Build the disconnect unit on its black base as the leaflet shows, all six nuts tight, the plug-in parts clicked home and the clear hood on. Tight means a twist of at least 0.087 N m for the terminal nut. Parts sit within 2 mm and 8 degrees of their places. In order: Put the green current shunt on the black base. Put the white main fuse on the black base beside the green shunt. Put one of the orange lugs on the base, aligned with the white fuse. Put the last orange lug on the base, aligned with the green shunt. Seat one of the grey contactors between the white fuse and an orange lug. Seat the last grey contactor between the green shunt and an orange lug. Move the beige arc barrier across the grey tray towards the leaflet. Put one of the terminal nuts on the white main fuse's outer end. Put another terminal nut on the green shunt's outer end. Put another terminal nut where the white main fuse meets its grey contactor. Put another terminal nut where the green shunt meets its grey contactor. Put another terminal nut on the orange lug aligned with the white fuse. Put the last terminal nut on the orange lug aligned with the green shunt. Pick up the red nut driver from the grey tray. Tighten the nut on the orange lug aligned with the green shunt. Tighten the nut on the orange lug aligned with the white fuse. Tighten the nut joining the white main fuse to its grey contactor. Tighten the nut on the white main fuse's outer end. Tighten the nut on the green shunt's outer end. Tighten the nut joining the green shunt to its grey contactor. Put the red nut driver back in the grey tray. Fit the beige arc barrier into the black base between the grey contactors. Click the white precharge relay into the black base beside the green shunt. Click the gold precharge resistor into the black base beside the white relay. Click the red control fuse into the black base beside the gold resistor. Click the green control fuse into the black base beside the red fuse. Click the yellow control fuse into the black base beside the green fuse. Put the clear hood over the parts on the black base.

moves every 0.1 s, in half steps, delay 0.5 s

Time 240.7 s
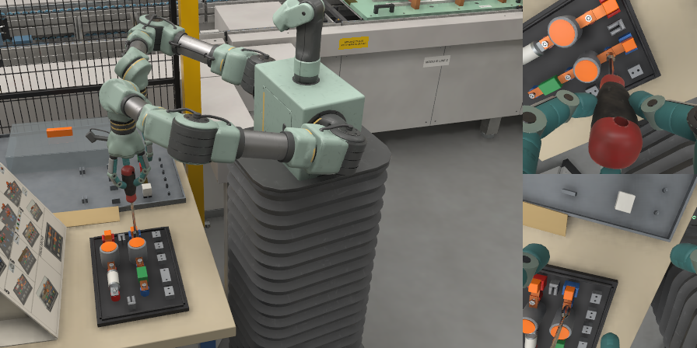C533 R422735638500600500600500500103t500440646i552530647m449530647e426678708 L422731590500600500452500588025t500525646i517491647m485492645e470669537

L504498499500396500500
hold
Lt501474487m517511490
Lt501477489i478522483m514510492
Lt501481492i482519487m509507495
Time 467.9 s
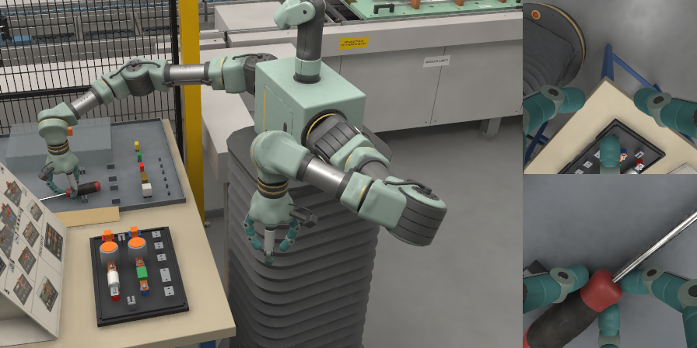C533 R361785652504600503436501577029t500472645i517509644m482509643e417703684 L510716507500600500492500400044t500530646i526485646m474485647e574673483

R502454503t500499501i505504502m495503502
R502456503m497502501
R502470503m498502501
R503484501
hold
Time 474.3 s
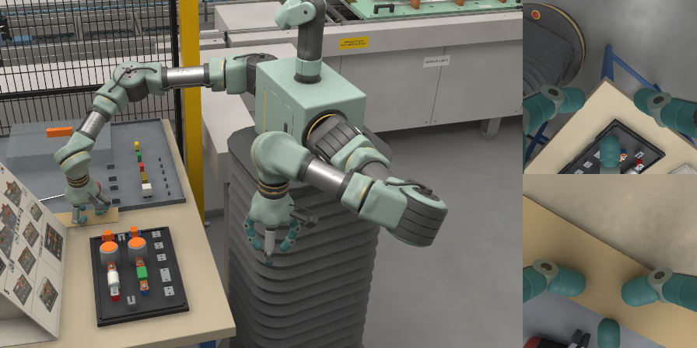C533 R382787625500598522403505478028t500472632i514508630m481511631e415698666 L510716507500600500492500400044t500530646i526485646m474485647e574673482

hold
hold
R501494502t500505500i497499500m500500502
R500490500t500514500i490494500m509495501
R495488489489492498500i490494500m510494501
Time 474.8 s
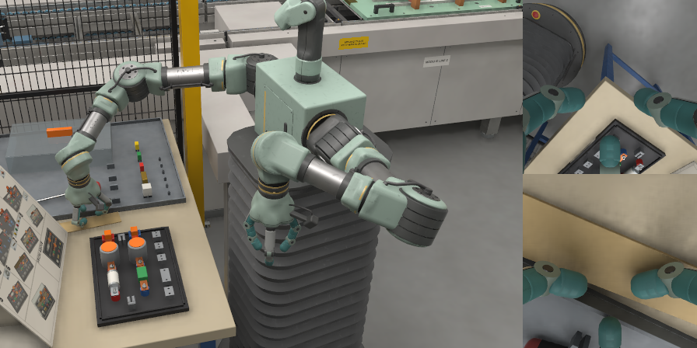C533 R382787624500598522403505477037t500473633i523513632m477513632e415698666 L510716507500600500492500400044t500530646i526485647m474485647e574673483

R488488475479484497500i491495500m511494499
R483490463469478497500t500502499m505497499
R482492459467476498500t500497499i499500499m501499499
R485502467472480497500t500500499i496498498m504498498
R489512476480484499500t500501500i499500500m503499500
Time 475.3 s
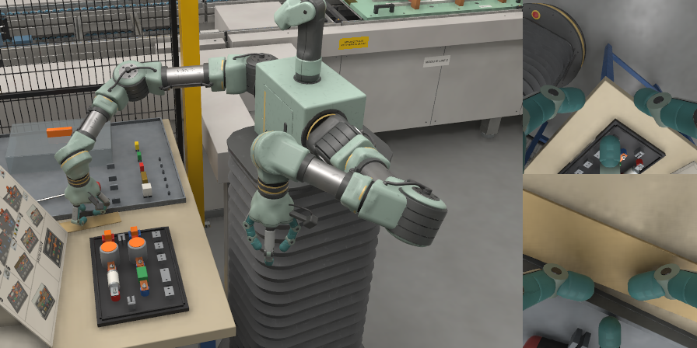C533 R382786624500598522403505477021t500484633i516509633m481511634e415697666 L510716507500600500492500400044t500530646i526485647m474485647e574673483

R494522487487490499500t500502500i497498499m503499499
R498526494t500504498i495497497m505497497
Rt500500501i501500501m500500501
R503512501t500500501
Rm498501502
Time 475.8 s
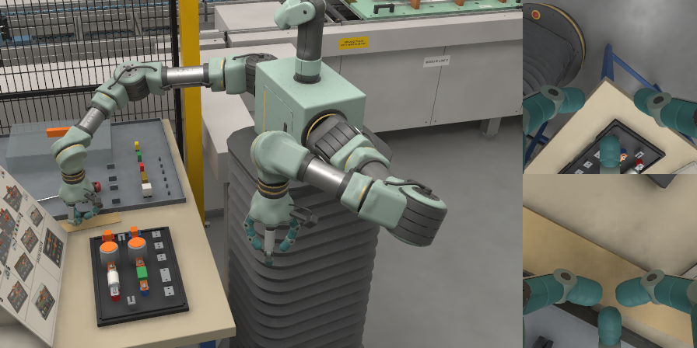C533 R378786617500600503407501463011t500486632i510506632m488507632e415700669 L510716507500600500492500400044t500530646i526485647m474485647e574673483

Rt500499501
hold
Ri502502502
Ri503502502m499500501
R502502503t500498501
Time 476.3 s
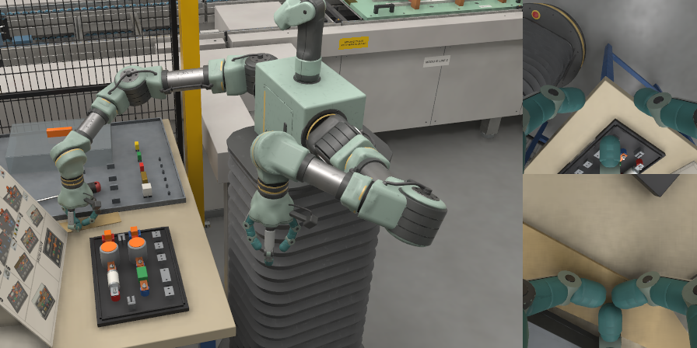C533 R378789615500600500408500461008t500488632i510505632m490506632e416703669 L510716507500600500492500400044t500530646i526485646m474485647e574673482

R502504503
Ri503502502m498501501
R506506501500502500500
R509506499500504500500i503502502
R519506497500508500500
R533506495502510499500i504502503
R549506494502512499500t500498502
R563506496502514499500
R577506499502514499500
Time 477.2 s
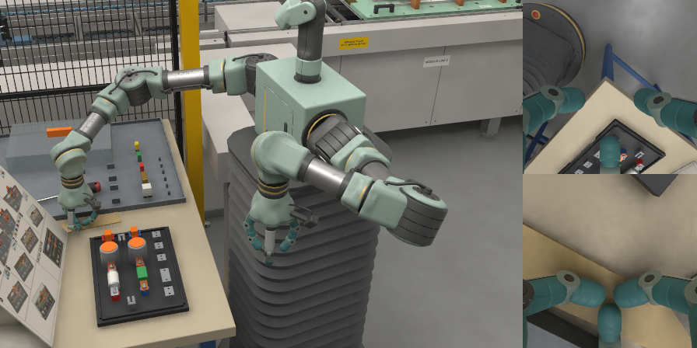C533 R378789615500600500408500461009t500487632i510506632m489506632e416703669 L510716507500600500492500400044t500530646i526485646m474485647e574673483

R583504502499514498500
R588504506499512498500i499499500
R589504507499510498500t500499501i498499498m499499502
R586504510502508499500t500501499
R579504510502506499500
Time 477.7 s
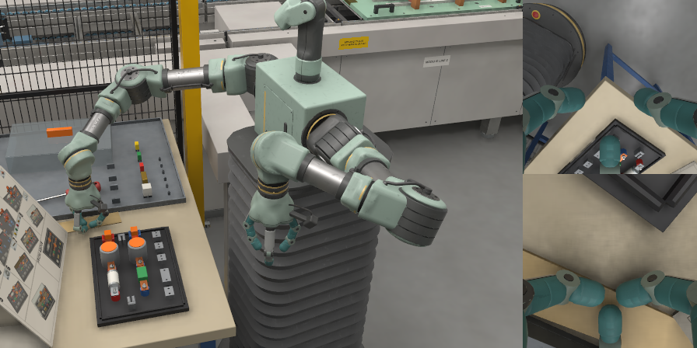C533 R386789614500600500405500469012t500487632i513508634m488507632e416702672 L510716507500600500492500400044t500530646i526485646m474485647e574673483

R566502509
R551502507499504498500
R533502507
Ri501499501
R509502503
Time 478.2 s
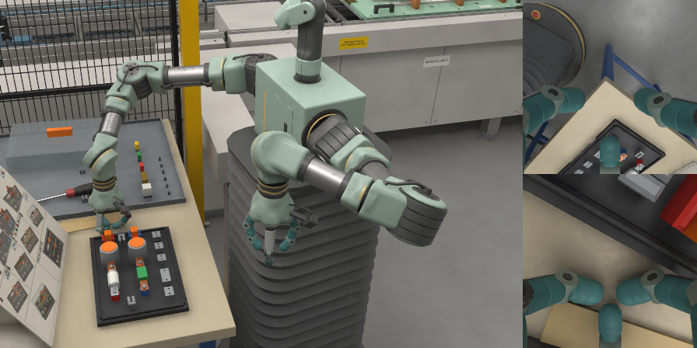C533 R401790614500600500403500474011t500486633i512507633m489507633e416702676 L510716507500600500492500400044t500530646i526485646m474485647e574673483

Ri501498501
hold
Ri502499501m499500501
R501496502500500500500i502499501
R499488506
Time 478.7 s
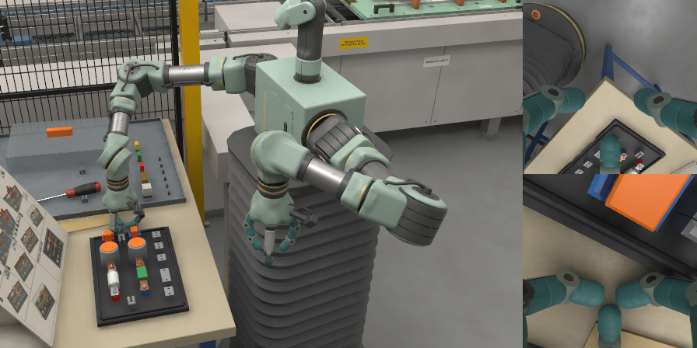C533 R409790615500600500403500477010t500487632i510507632m489506633e416702679 L510716507500600500492500400044t500530646i526485646m474485647e574673483

R492476510500498500500i503499501
R469468511500494500500
R442464510500490500500i500501500m500500499
R416462508500486500500
R398460506501484502500m501500499
R391458506501482502500
R392458508501482502500
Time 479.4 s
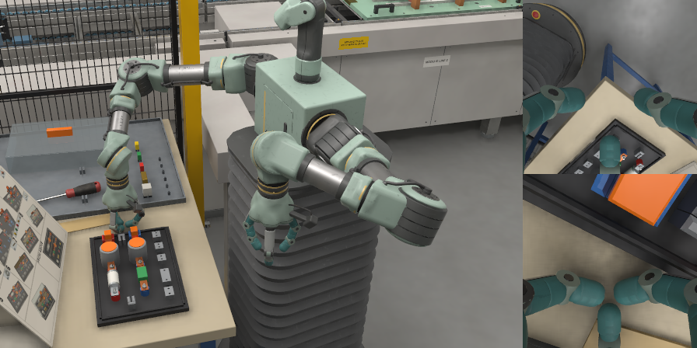C533 R408788616500600500403500476011t500487633i512505633m488506634e416700680 L510716507500600500492500400044t500530646i526485646m474485647e574673483

R406462508500484500500
R427468506500488500500
R452478504498492501500
hold
hold
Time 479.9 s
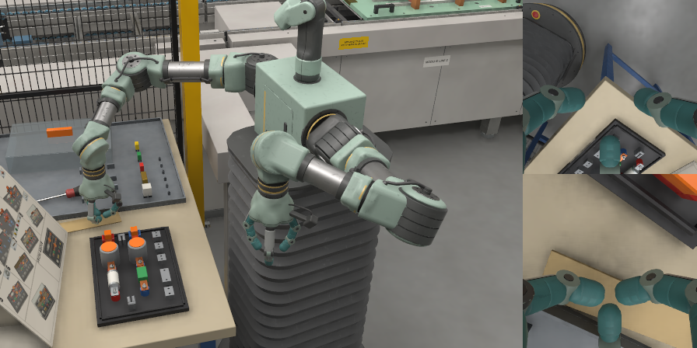C533 R389781617500600500406500466010t500487633i512506633m489506633e415695677 L510716507500600500492500400044t500530646i526485646m474485647e574673483

hold
hold
Rm500500501
Rt500492507i506504506m493504507
Rt500473515i525515515m475515516
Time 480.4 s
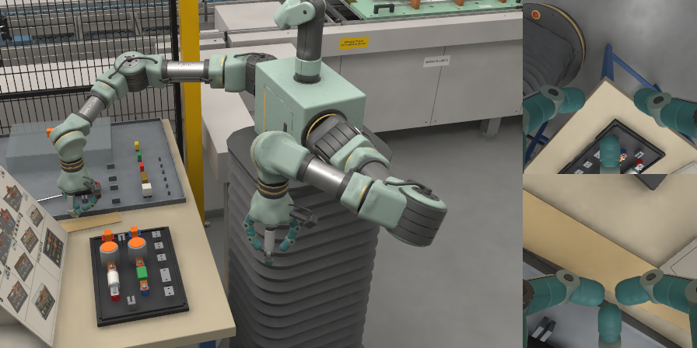C533 R379777617500600500408500460010t500487633i512506633m489506632e415694673 L510716507500600500492500400044t500530646i526485646m474485647e574673483

Rt500452516i545526516m455526516
Rt500445508i546526509m455526509
Rt500461500i537521498m462522498
Rt500480497i520512496
Rt500490498i510506497
Rt500495499
Rt500504500i497498500m503498500
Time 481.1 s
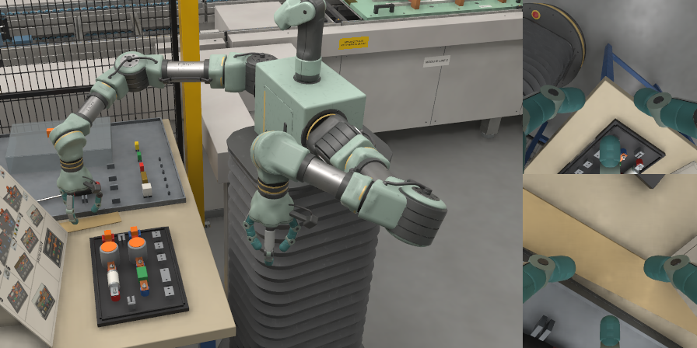C533 R379777617500600500408500460100t500441651i551529651m450529651e415694673 L510716507500600500492500400044t500530646i526485646m474485647e574673483

Rt500512499i490494500m510494500
Rt500511499m510494500
Rt500509499i491495499m509495499
Rt500506499i491495499m509495499
Rt500505500i491495500m510494500
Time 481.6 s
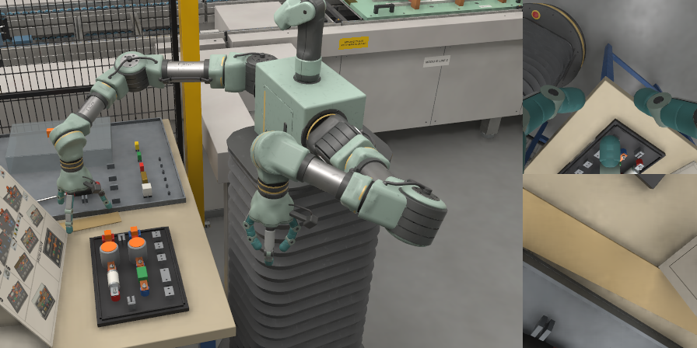C533 R379777617500600500408500460142t500420648i570540647m430541647e415694673 L510716507500600500492500400044t500530646i526485646m474485647e574673483

Rt500505500i490494500m511494500
Rt500506500i489494500m511494500
Rt500507500i490494500m511494500
Rt500508500i490494500m511494500
Rt500508500i490494500m510494500
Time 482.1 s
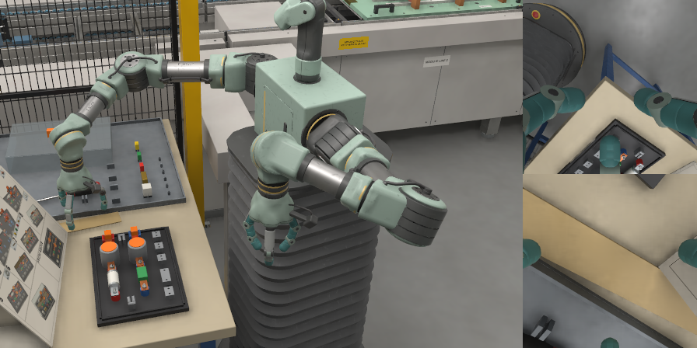C533 R379777617500600500408500460110t500435646i554531647m446531646e415694673 L510716507500600500492500400044t500530646i526485646m474485647e574673483

Rt500509500i490494500m510494500
Rt500509500i489494500m510494500
Rt500511500i489494500m510494500
Rt500512500i489494500m510494500
Rt500512500i489494500m510494500
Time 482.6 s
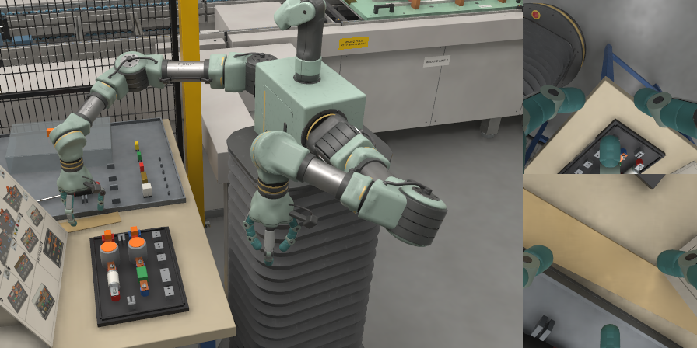C533 R379777617500600500408500460083t500444647i541524647m460523646e415694673 L510716507500600500492500400044t500530646i526485646m474485647e574673482

Rt500512500i489494500m510494500
Rt500512500i489494500m510494500
Rt500512500i489494500m510494500
Rt500512500i495497500m505497500
Rt500512500i496497500m505497500
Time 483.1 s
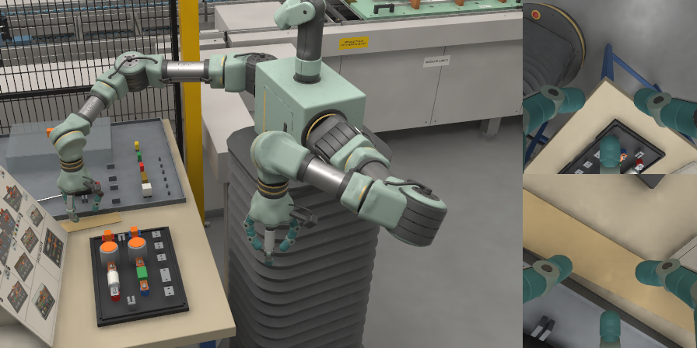C533 R379777617500600500408500460049t500460647i526515647m475515647e415694673 L510716507500600500492500400044t500530646i526485646m474485647e574673482

Rt500505500i497498499m502499499
Rt500505497i489494495m511494495
Rt500504500i499499500m501499500
Rt500505498i495497497m505497497
Rt500511495i488494492m511494492
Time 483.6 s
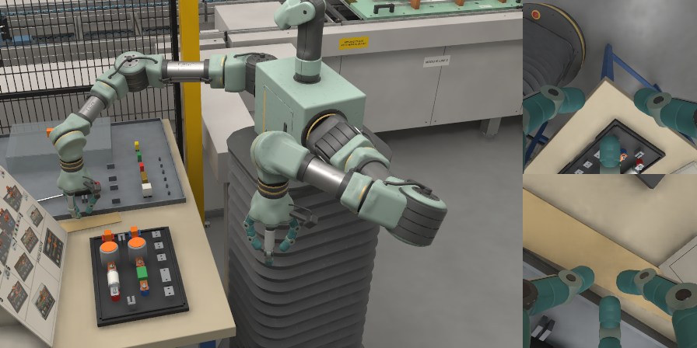C533 R379777617500600500408500460016t500481647i512507647m487507647e415694673 L510716507500600500492500400044t500530646i526485646m474485647e574673482

R502500503t500501501i503502501m497502501
R501508502t500501500i498500499m502499499
R499520503t500505498i492496495m509496496
R498528501t500499501i503502502m497502502
R498532501
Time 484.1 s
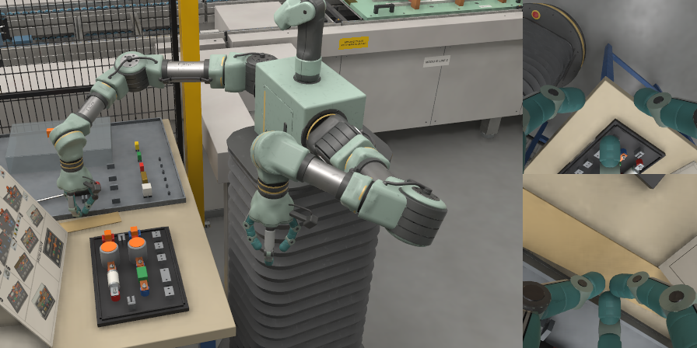C533 R379777617500600500408500460003t500488645i507504645m493504645e415694673 L510716507500600500492500400044t500530646i526485646m474485647e574673482

R498532501
R498532501t500499501
R498522501
hold
hold
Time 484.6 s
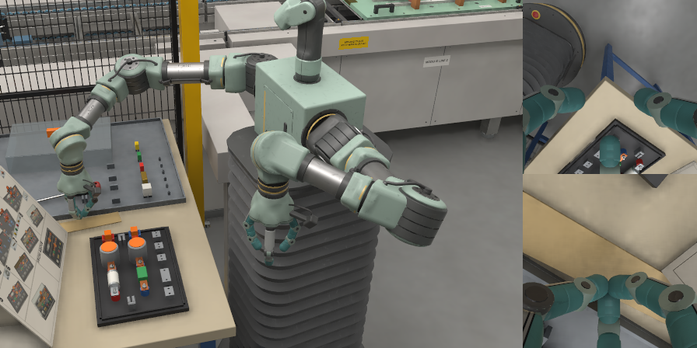C533 R378781617500600500408500460004t500489646i508504646m491504645e415696672 L510716507500600500492500400044t500530646i526485646m474485647e574673482

R502500503
Ri501501500
hold
hold
R502502503
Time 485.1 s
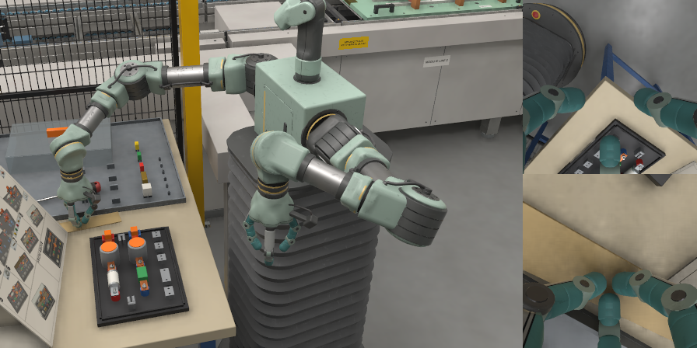C533 R378785617500600500408500460007t500488647i510505646m489506646e415699671 L510716507500600500492500400044t500530646i526485646m474485647e574673483

R502504503
Ri501501501
R504504502500502500500t500499500
R507506503502508499500
R512506504503512501500
R521506505502516499500
R533504509500516500500t500499501i502501501
R547506512500518500500i503500501
R561504512500518500500t500498501i504500502
R573506511502518499500i504499502
R569504509501514497500t500497501i504499502
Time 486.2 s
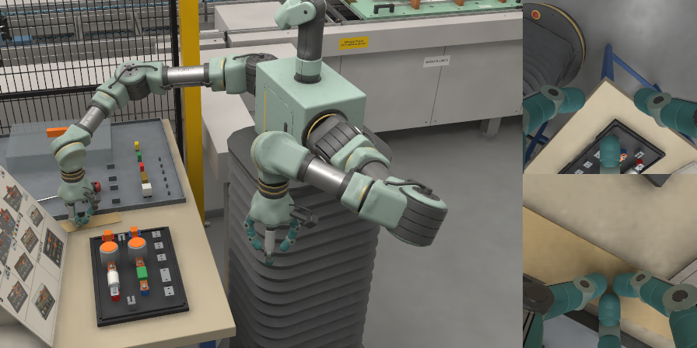C533 R378785617500600500407500464007t500489646i509507646m490506646e415699671 L510716507500600500492500400044t500530646i526485646m474485647e574673483

R549504508
Rt500498501
Ri504499502m500500501
R505504504500502500500
Rt500499501
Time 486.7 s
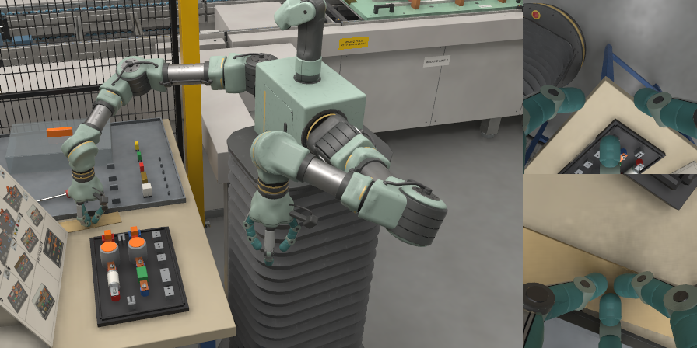C533 R387785618499600500403499475007t500488646i509507646m490506646e416698678 L510716507500600500492500400044t500530646i526485646m474485647e574673483

Ri504499502
R505506504m499500500
Rt500500501i504499501
R506504506t500505500i498497501m504497500
R518498509502496499500t500506500i496497500
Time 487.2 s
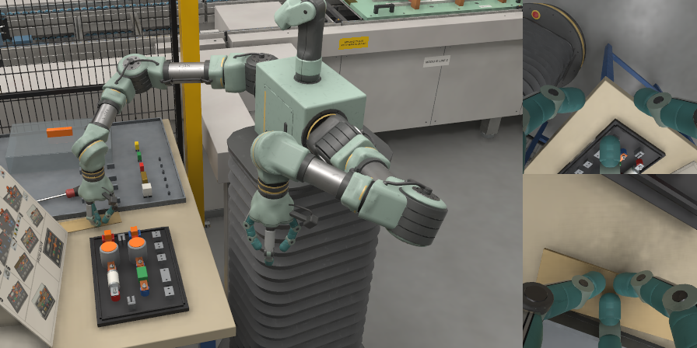C533 R392785619500600500403500478008t500487647i510506647m490506647e416698679 L510716507500600500492500400044t500530646i526485646m474485647e574673483

R531492518502492499500t500507500i495497500m505497500
R555490528502486499500t500505498i494497497m506497497
R571492537501482497500t500515492i483490489m517490489
R582494539499480498500t500523485i473484478m527484478
R579498539499482498500t500525483i471483475m529483475
R559508528500486500500t500524484
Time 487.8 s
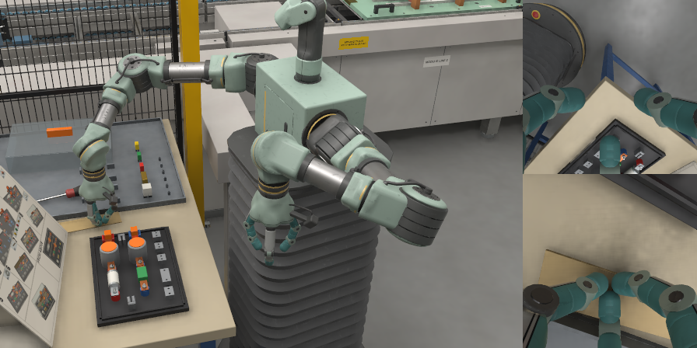C533 R392785619499600500402499478002t500491647i508505647m492504647e416698680 L510716507500600500492500400044t500530646i526485646m474485647e574673483

R536516517
R516516509
hold
hold
hold
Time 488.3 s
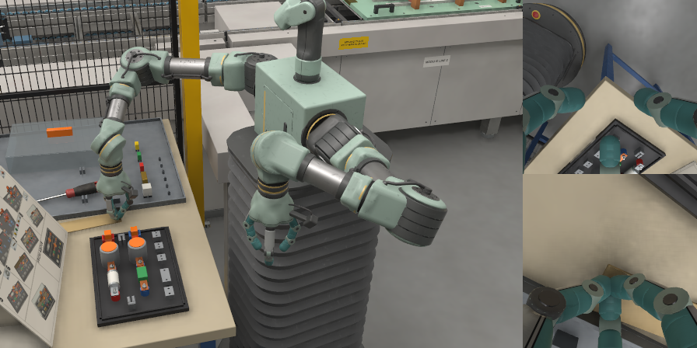C533 R406784626500600500406500466000t500495647i505504646m495503646e418696689 L510715507500600500492500400044t500530646i526485646m474485647e574673483

R501502502
R494502499499500498500
R489502495499502498500
R486500490497506499500
R487500485498510501500
R490500478498516501500
R494502473500520500500
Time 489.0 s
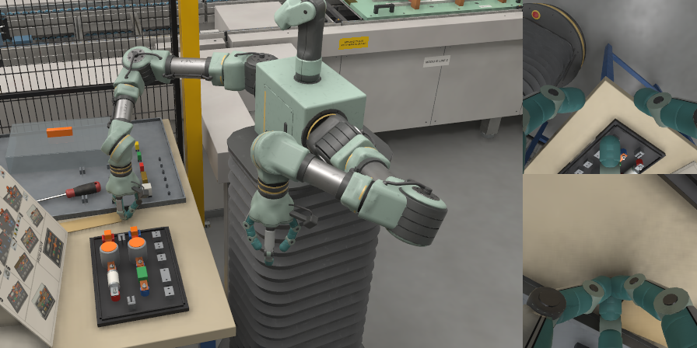C533 R409786627500600501407500464000t500495646i505504646m495504646e418697690 L510716507500600500492500400044t500530646i526485646m474485647e574673482

R495500472500522500500
R495500472500524500500
R495500475500522500500
R494500477500520500500
R494500484500514500500
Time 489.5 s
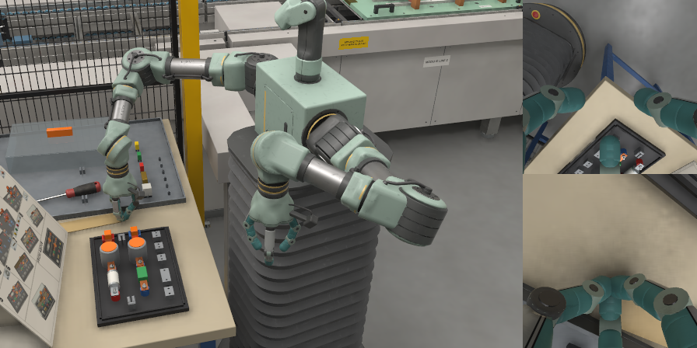C533 R407786624500600500405500469000t500495646i505504646m495504646e417698687 L510716507500600500492500400044t500530646i526485646m474485647e574673483

R498500489
hold
hold
hold
hold
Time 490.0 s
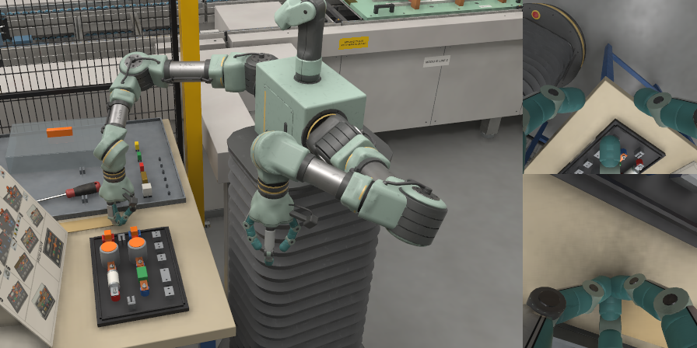C533 R406786619501600500401501483000t500495646i505504646m495504646e416699682 L510716507500600500492500400044t500530646i526485647m474485647e574673482

R496500498
R493500493
R488500489
R487500487
R488500489
R489500491
R492500496
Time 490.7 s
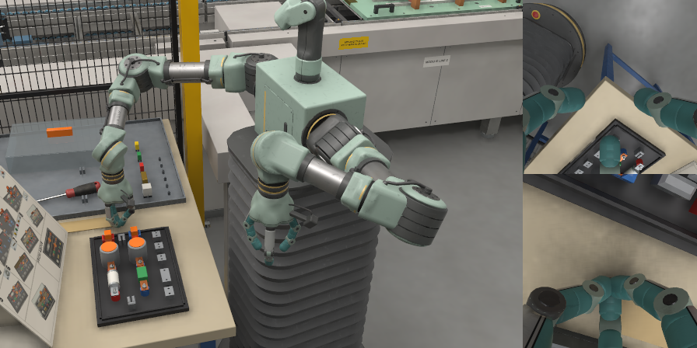C533 R405786618501600500401501486000t500495647i505504646m495504646e416699681 L510716507500600500492500400044t500530646i526485646m474485647e574673483

hold
hold
hold
R501486504500498500500
R500476507498494501500t500523485i472483477m528484477
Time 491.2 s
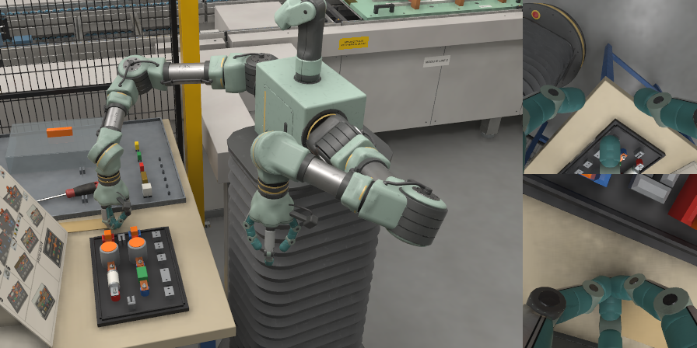C533 R403786615501600500401501486000t500495647i505504646m495504646e416699679 L510716507500600500492500400044t500530646i526485646m474485647e574673482

R494470516498482501500t500510492i484490487m516490487
R490472524498470501500t500488499i510505498m490505498
R484474530500458500500t500471501i523513500m477513500
R482478531501456502500t500468501i528517501m472517501
R488484525501466502500t500475501i524514502m476514502
hold
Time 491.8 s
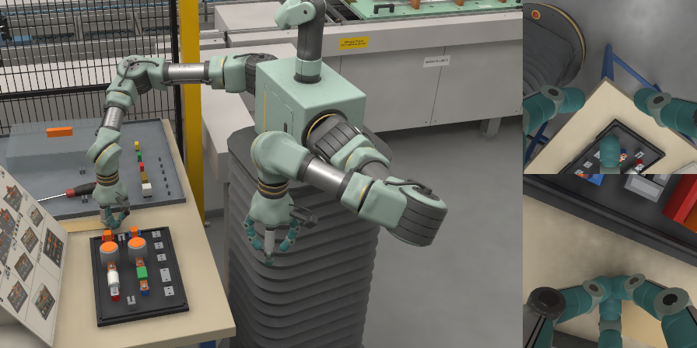C533 R402785615501600500401501484000t500495647i505504646m495504646e416698680 L510716507500600500492500400044t500530646i526485646m474485647e574673483

hold
R499496503
hold
hold
hold
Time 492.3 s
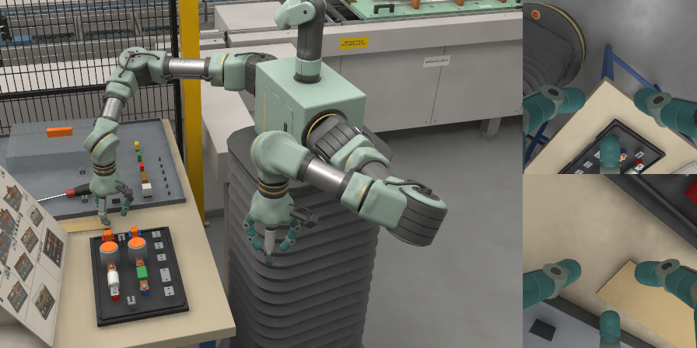C533 R399781620500600500408500460059t500461647i532519647m468519647e416694683 L510715507500600500492500400044t500530646i526485646m474485647e574673483

R506502501500508500500
R510504501500516500500
R514508500499524498500
R514510500499526498500
R511516502500520500500
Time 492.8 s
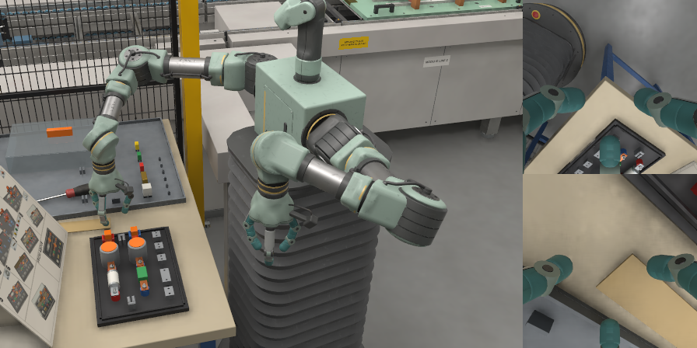C533 R399780621500600500409500459066t500459647i535520647m465520647e416694683 L510716507500600500492500400044t500530646i526485646m474485647e574673483

R507520503
R502520503
R501520502
R501514502
R501510502
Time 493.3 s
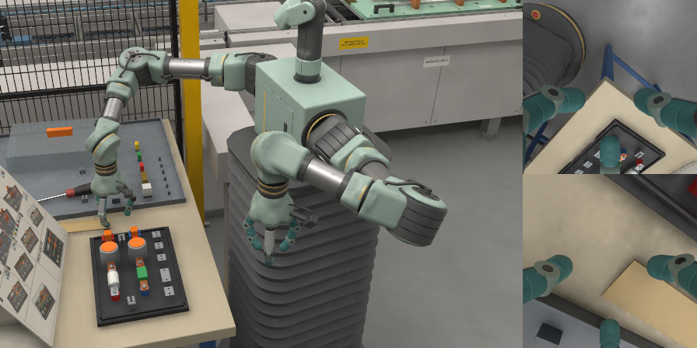C533 R401782620500600500404500471066t500459647i535520647m465520647e416695684 L510716507500600500492500400044t500530646i526485646m474485647e574673483

hold
hold
hold
R499500503
R497502502
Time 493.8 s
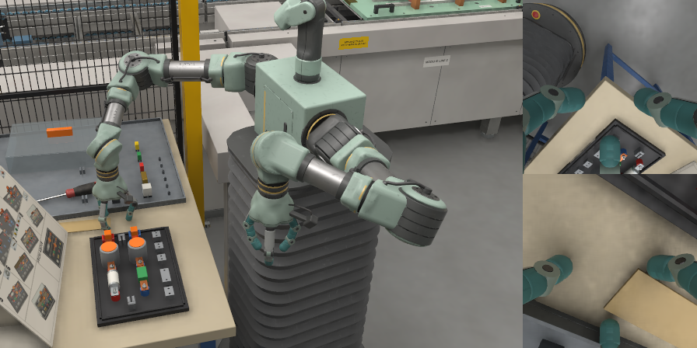C533 R401786620500600500404500473066t500459647i535520647m465520647e416698683 L510716507500600500492500400044t500530646i526485646m474485647e574673483

R494504502i501501500
hold
Rt500506499i493497500m504498500
Rt500511499i491496500
R499504503t500505499i496498500
Rt500504500i496498500m504498500
Rt500503500i496498500m504499500
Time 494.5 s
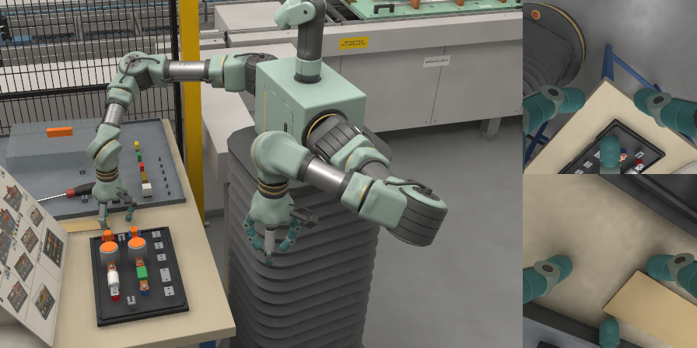C533 R400786620500600500404500473066t500458647i536520646m465520646e416698683 L510716507500600500492500400044t500530646i526485646m474485647e574673483

R502504503499500498500m504499500
R502502503i500501500m504499500
Rm504499500
Ri501501500
Rm504498500
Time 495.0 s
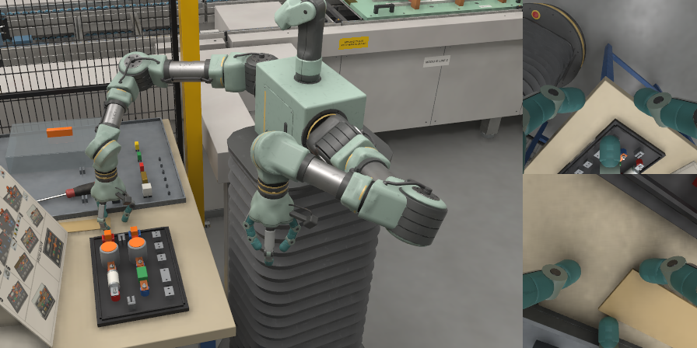C533 R400787620499600500404499473055t500466646i530517646m467518646e416698682 L510716507500600500492500400044t500530646i526485646m474485647e574673482

hold
R504504502m504498500
Rt500502500i497499500
Rt500505499i492497498m507496498
hold
R509502503t500504499i492497498m508496498
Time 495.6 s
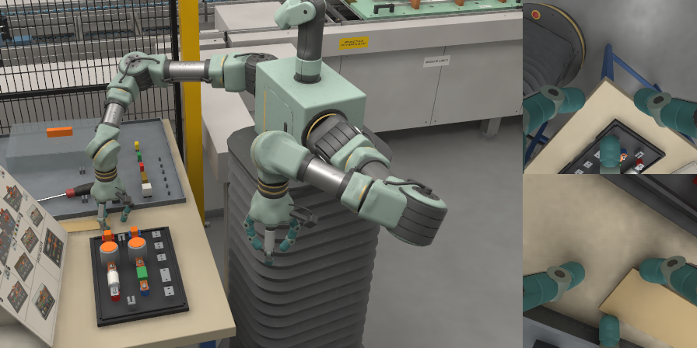C533 R400786620500600500404500473051t500470646i531517646m469517646e416698683 L510716507500600500492500400044t500530646i526485646m474485647e574673482

R515502504
R524502508t500502500i493497499m509497499
R533502509t500502499i492497498m509497498
R539502512t500494502i498501501m503500501
R539502512m504501501
R531502510i497501501
Rm505499500
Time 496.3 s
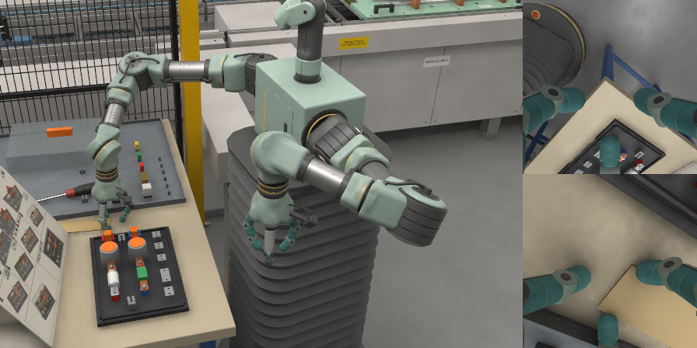C533 R401787620500600500404500473044t500475645i528515646m470515646e416698683 L510716507500600500492500400044t500530646i526485646m474485647e574673483

Ri496499500
Ri496498500m505497500
Ri495497500
Rm506497499
Rt500493500i501501499m499500499
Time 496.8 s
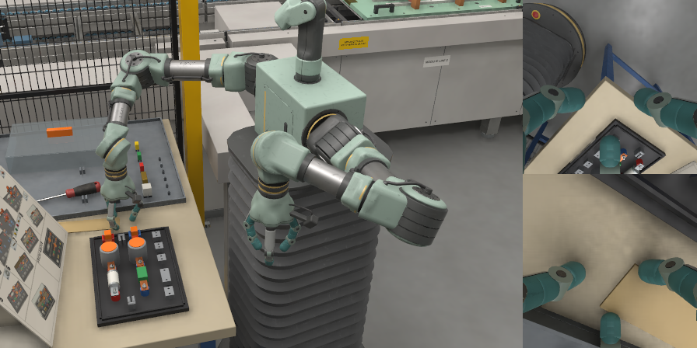C533 R407786622499600499404499473050t500469647i529518647m471518647e417698685 L510716507500600500492500400044t500530646i526485646m474485647e574673483

Ri502501499m498501499
Ri503502499
Rm497501499
Ri503501500m497501500
Rt500498500m496501500
R499504503i503501500
R497504502m497501500
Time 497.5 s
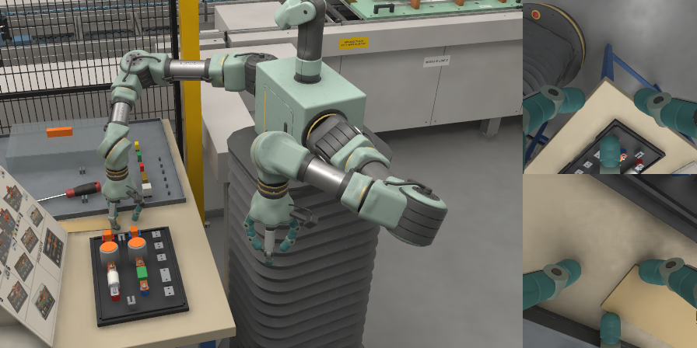C533 R407786622500600499404499473054t500464647i530518647m471518647e417698686 L510716507500600500492500400044t500530646i526485646m474485647e574673482

R494504502t500504500i497498500m502498501
Rm503498501
hold
Rt500501500i499500500m501501500
Rt500502499i497499499m504500499
hold
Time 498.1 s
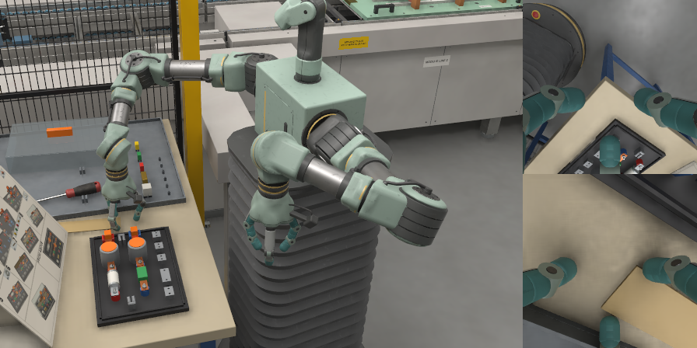C533 R407787622500600500404500473058t500462647i532518646m468518646e417698685 L510715507500600500492500400044t500530646i526485646m474485647e574673482

Rt500503499i495498499m505499499
Rt500502500m505499500
Ri496499500
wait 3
R507504503
R501498502500500500500
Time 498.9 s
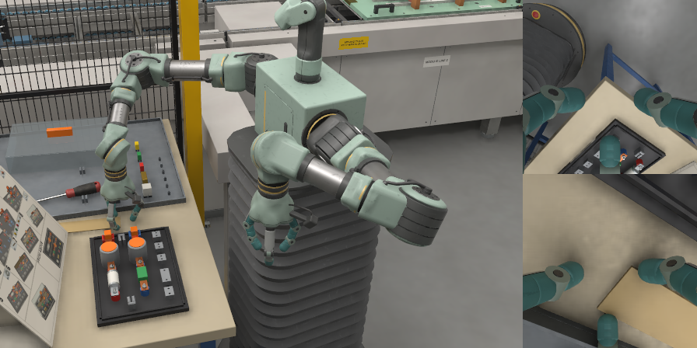C533 R406787622500600500404500473049t500469646i530516646m470515646e417698685 L510716507500600500492500400044t500530646i526485646m474485647e574673483

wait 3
Rt500501500i496499499m505499499
hold
R505500504
R513502505
R524502508
